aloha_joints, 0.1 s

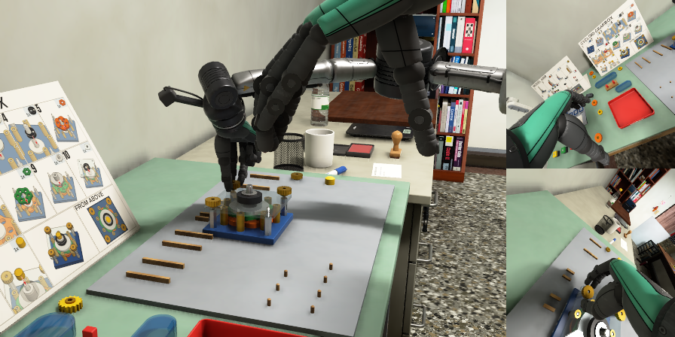R joints 112 25 -101 58 -111 108 -56, 662 -276 78, -1 0 -100, -10 -99 0, 27, tips 14 25 124, 24 66 125, 6 67 126, -10 41 56, -22 42 51. L joints 114 82 -50 126 93 -101 43, 423 292 307, 0 0 -100, -100 0 0, 96, tips 15 12 123, 21 -106 124, 4 -106 125, -13 -107 122, -28 -104 102. Torso joints 129. Base. Camera 401 732 408, 21 -94 -28, -98 -22 1
[1.989, 1.425, -0.881, 2.201, 1.619, -1.758, 0.756, 1.00, 0.015, 0.012, 0.123, 0.021, -0.106, 0.124, 0.004, -0.106, 0.125, -0.013, -0.107, 0.122, -0.028, -0.104, 0.102, 1.961, 0.441, -1.766, 1.019, -1.934, 1.887, -0.973, 0.28, 0.014, 0.025, 0.124, 0.024, 0.066, 0.125, 0.006, 0.067, 0.126, -0.010, 0.041, 0.056, -0.022, 0.042, 0.051, 0.129, 0.000, 0.000, 0.000]

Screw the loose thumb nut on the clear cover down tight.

[1.989, 1.424, -0.881, 2.202, 1.618, -1.758, 0.757, 1.00, 0.015, 0.012, 0.123, 0.021, -0.106, 0.124, 0.004, -0.106, 0.125, -0.013, -0.107, 0.122, -0.028, -0.104, 0.102, 2.008, 0.623, -1.795, 1.331, -2.023, 1.691, -1.242, 0.29, 0.015, 0.025, 0.124, 0.024, 0.068, 0.125, 0.006, 0.068, 0.125, -0.010, 0.040, 0.060, -0.022, 0.041, 0.054, 0.130, 0.000, 0.000, 0.000]
